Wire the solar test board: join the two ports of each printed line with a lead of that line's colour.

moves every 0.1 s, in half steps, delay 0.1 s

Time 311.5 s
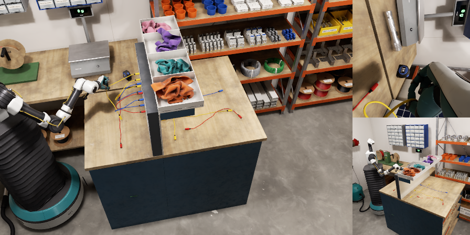C547 R374886685566568532462493592000t516542607i519551608m506544569r490540561l479540555e298881597

R454526497m500500497r500501497l500501498
R465520498m500500497l500501498
R478510497l500501498
Rm500501498r500501499
Rl500501499
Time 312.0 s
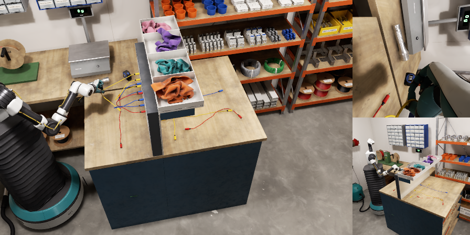C547 R363893683562572532461493592000t516542607i519551608m506544564r490541557l478541552e292885595

Rr500501499
Rr499501499
R497496499r499501499
Rr500501499
hold
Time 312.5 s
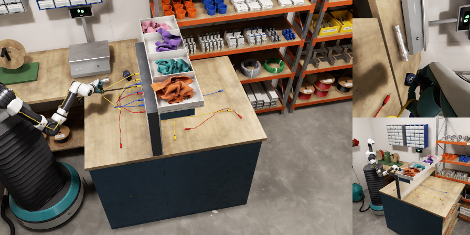C547 R363894683562572532461493592000t516542607i519551608m506545563r490542556l478542551e292885595

Rr500501500
hold
hold
hold
hold
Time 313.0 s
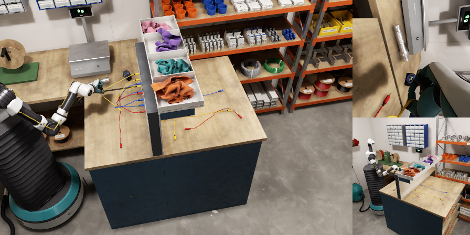C547 R363894683562572532461493592000t516542607i519551608m506545563r490543556l478542551e292885595

hold
hold
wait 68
R500492494
R503488486
R512478470
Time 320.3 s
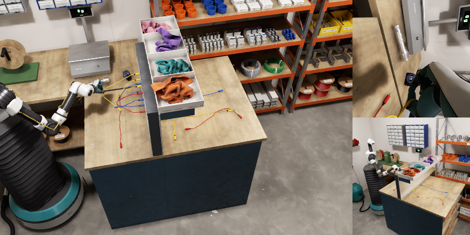C547 R363893683562572532461493592000t516542607i519551608m506545563r490543556l478542551e292885594

R520470456499498498500
R524464449498496494500
R523464447497496492500
R522466449497494491500
R525468451494492489500
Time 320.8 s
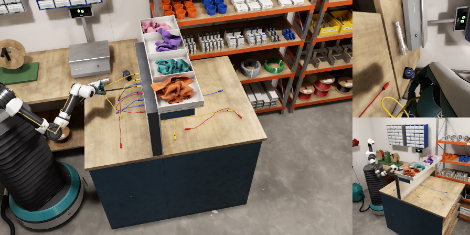C547 R368888673563571532459495591000t516542607i519551608m506545563r490543556l478542551e301880581

R526468450493490488500
R526468450493490486500
R528470449492490484500
R530472449494490483500
R533474450494488483500
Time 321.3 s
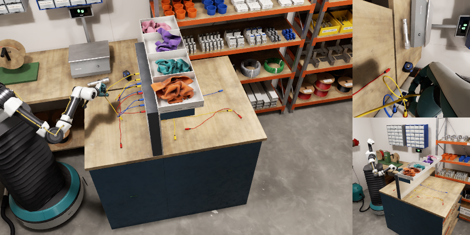C547 R377879659569564534452506587000t516542607i519551608m506545563r490543556l478542551e311867562

R533476452493488486500
R538478452493490486500
R541480455493492486500
R544484458493492488500
R548486461496492489500
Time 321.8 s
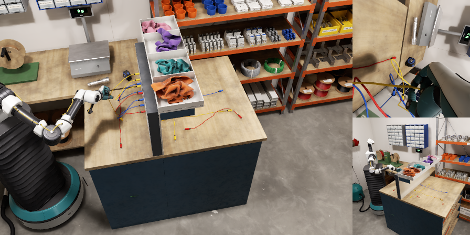C547 R387873646574556537445519582000t516542607i519551608m506545563r490543556l478542551e318846546

R552488462497494491500
R553490466495496493500
R556490471
R552494475
R542496481
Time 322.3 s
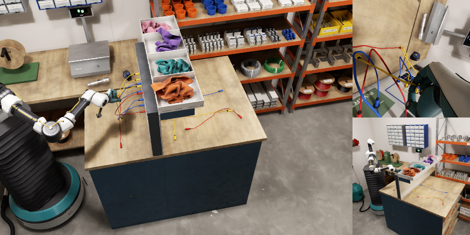C547 R401871636576552539443525578000t516542607i519551608m506545563r490543556l478542551e321839546

R529496487500500500500
R513496495
hold
hold
hold
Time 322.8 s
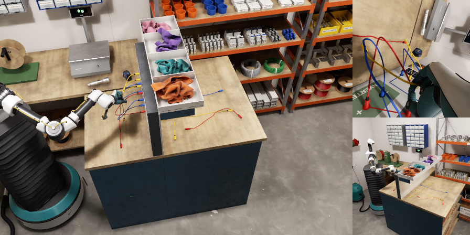C547 R409871633576553539443525578000t516542607i519551608m506545563r490543556l478542551e322843551

hold
hold
hold
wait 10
R497488499
R497478497
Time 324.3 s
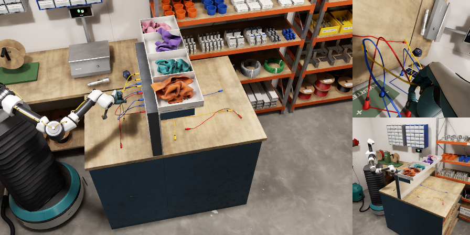C547 R409871633576552539443525578000t516542607i519551608m506545563r490543556l478542551e322843551

R497462497
R499450496
R499444496
R499446496
R495446498
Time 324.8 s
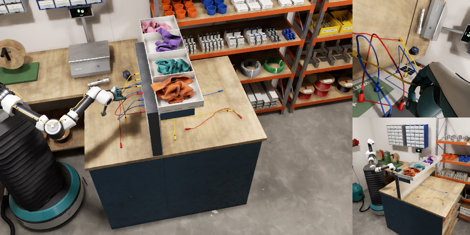C547 R409862632576552539443525578000t516542607i519551608m506545563r490543556l478542551e324837549

R493444498
R487448498
R482450496
R479460495
R478470493
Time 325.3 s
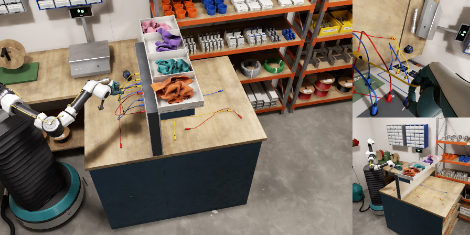C547 R407849632576552539443525578000t516542607i519551608m506545563r490543556l478542551e325828546

R477476496
R483482500e491366488
Re496420501
R494494502
hold
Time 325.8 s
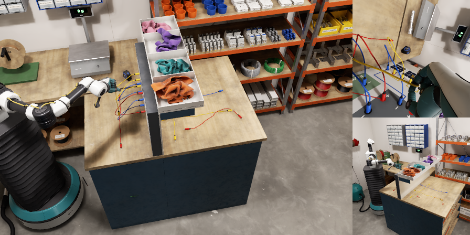C547 R403844631576552538443525578000t516542607i519551608m506545563r490543556l478542551e323802542

hold
hold
hold
Re499518498
R496494499e501528497
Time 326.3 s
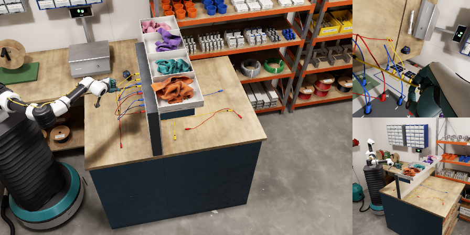C547 R403844631576553539443525578000t516542607i519551608m506545563r490543556l478542551e323802542

Re501532497
Re499530498
Re499530498
Re500534500
Re500532500
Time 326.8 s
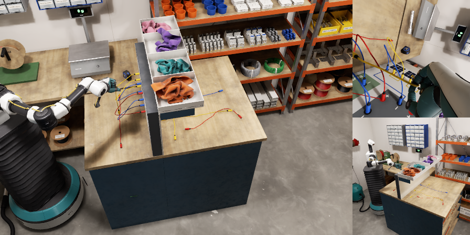C547 R403844631576553539443525578000t516542607i519551608m506545563r490543556l478542551e323808541

Re500532500
Re498518501
Re497500503
R496494499e496494506
Re494498506
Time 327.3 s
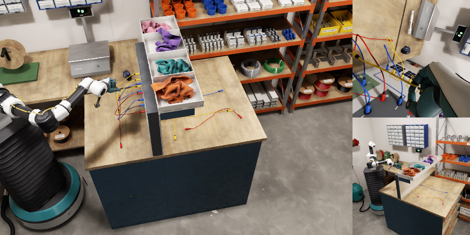C547 R403844631576552539443525578000t516542607i519551608m506545563r490543556l478542551e323812542

Re495504508
Re495508508
Re495510508
Re495510508
Re495512508
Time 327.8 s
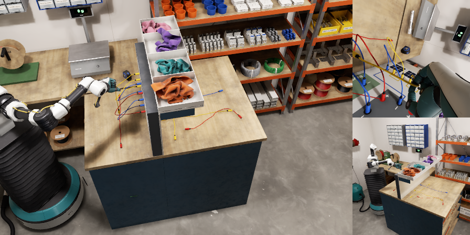C547 R403844631576552539443525578000t516542607i519551608m506545563r490543556l478542551e321812544

Re495512508
Re495512510
Re493514511
Re494516513
Re494516513
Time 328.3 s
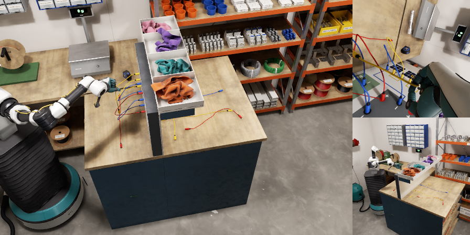C547 R403844631576553539443525578000t516542607i519551608m506545563r490543556l478542551e319814547

Re494516513
Re495518515
Re493518515
Re494520517
Re494520519
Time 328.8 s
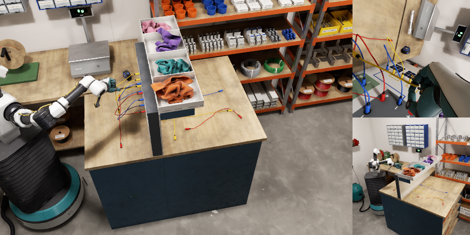C547 R403844631576553539443525578000t516542607i519551608m506545563r490543556l478542551e317817551

Re494522519
Re494522519
Re497522520
Re498520518
R496498499e499518515
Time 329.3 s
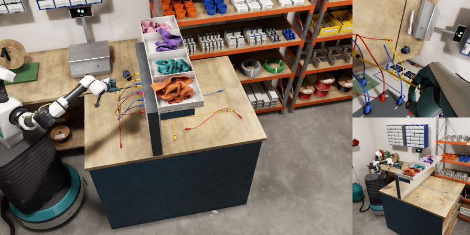C547 R403844631576552539443525578000t516542607i519551608m506545563r490543556l478542551e314822556

Re500516513
Re502514512
R497498499
Re503510508
R496500499
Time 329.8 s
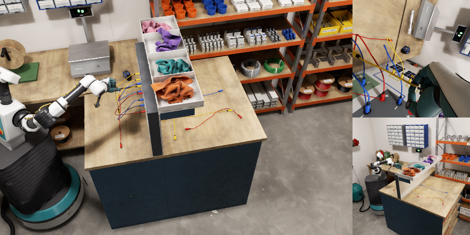C547 R403844631576552539443525578000t516542607i519551608m506545563r490543556l478542551e313825559

R496502499
hold
hold
hold
R487494498
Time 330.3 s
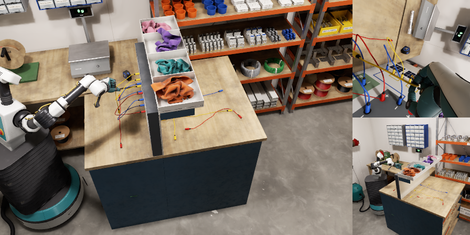C547 R403844631576552539443525578000t516542607i519551608m506545563r490543556l478542551e313825559

R477488496
R475486494
R482490496
R487494498501500502500
R489494498
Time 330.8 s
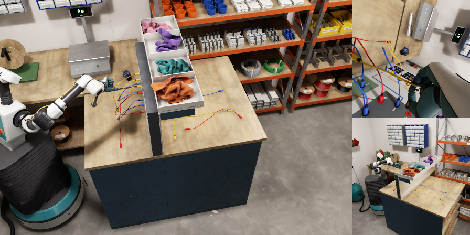C547 R400842631576553539443525578000t516542607i519551608m506545563r490543556l478542551e312826556

hold
R490496495
R488496496
R489494498
R489494498
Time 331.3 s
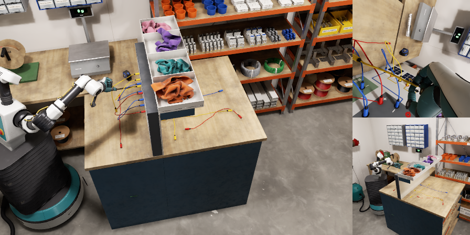C547 R398842630576553539443524578000t516542607i519551608m506545563r490543556l478542551e311827555

R487494498
R484496497503500501500
R483496495
R481496494
R477498496501502502500
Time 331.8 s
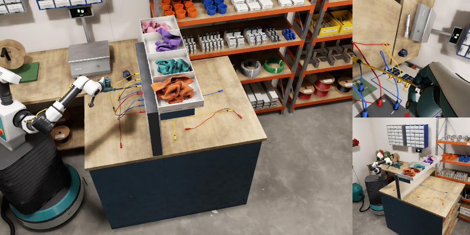C547 R395842630575553539443523579000t516542607i519551608m506545563r490543556l478542551e311829552

R477496496
R480498497
R479500495
R477502496501500502500
R480500497
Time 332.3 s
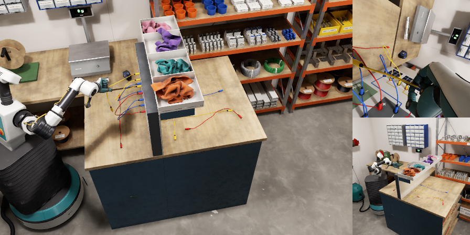C547 R391842629575554538444522579000t516542607i519551608m506545563r490543556l478542551e311833547

R486498497
R489498498
R489500500
R489500500503502501500
R490498497
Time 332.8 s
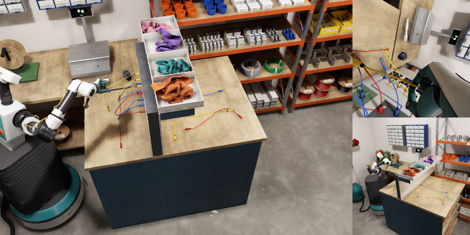C547 R388843629575554538443522580000t516542607i519551608m506545563r490543556l478542551e312838544

R490498497
R489500498
R489500498
R489500498
R490498497
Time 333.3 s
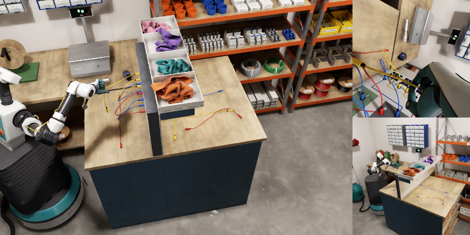C547 R387844628575554538444521580000t516542607i519551608m506545563r490543556l478542551e314843542

R491498499501500502500
R493498498
R493498498
R493498498
R493498498
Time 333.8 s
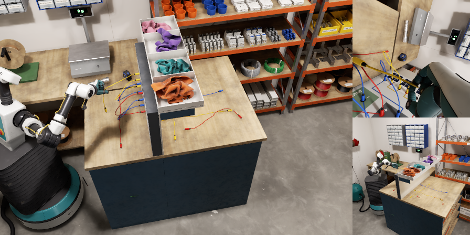C547 R386845628574555538444520580000t516542607i519551608m506545563r490543556l478542551e315847542

hold
hold
hold
hold
R495496498
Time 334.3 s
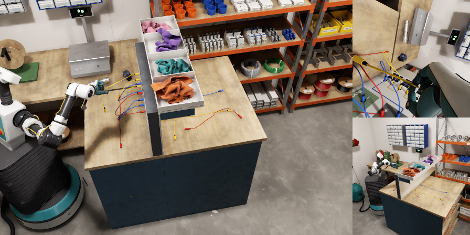C547 R385845628574555538444520580000t516542607i519551608m506545563r490543556l478542551e316849541

R493496498
R493498498
R493498498
R493498498
R491498499501502502500
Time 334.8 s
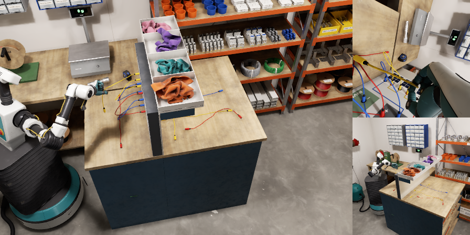C547 R385846628574555538444520580000t516542607i519551608m506545563r490543556l478542551e318852541

R491498499
R490500497e519534506
R492504495e544572522
R489502500e563600545
Re550572544
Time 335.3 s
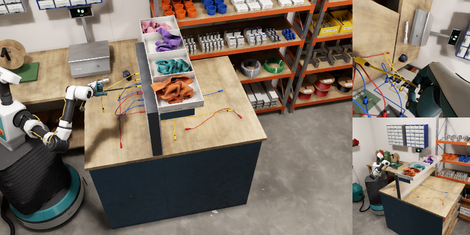C547 R383847627574555538444519581000t516542607i519551608m506545563r490543556l478542551e323862543

hold
hold
R495494498500500500500
hold
hold
